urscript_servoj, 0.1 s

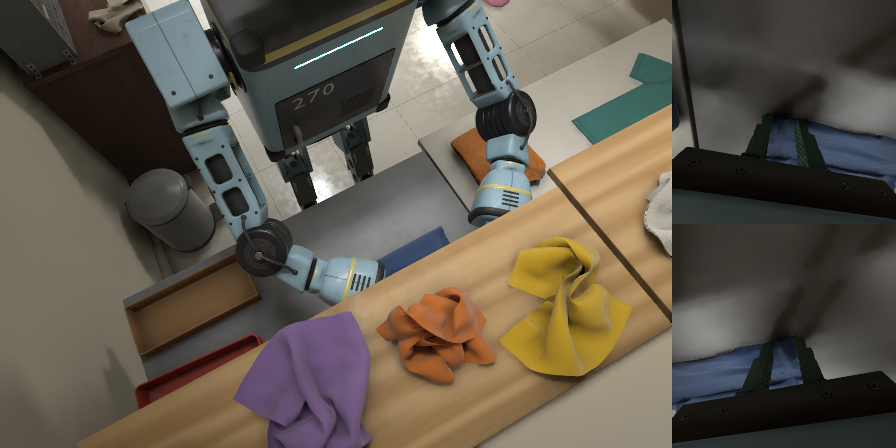R joints 67 8 -74 57 59 -83 47, 501 -69 16, -8 0 -100, -1 -100 1, 30. L joints 63 14 -66 62 54 -86 42, 503 122 15, -9 1 -100, -1 -100 -1, 30. Torso joints 499. Base. Camera 610 -234 1045, -35 13 -93, 47 88 -6
servoj([1.1694, 0.1423, -1.2894, 0.9986, 1.0243, -1.4472, 0.8279]) # right
rq_move(185) # right
servoj([1.0994, 0.2465, -1.1569, 1.0817, 0.9471, -1.5060, 0.7276]) # left
rq_move(186) # left
set_torso([0.499])
set_base([0.000, 0.000, 0.0000])

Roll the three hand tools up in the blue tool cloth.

servoj([1.1674, 0.1368, -1.2900, 0.9843, 1.0227, -1.4403, 0.8210]) # right
servoj([1.0980, 0.2414, -1.1577, 1.0685, 0.9453, -1.4990, 0.7217]) # left
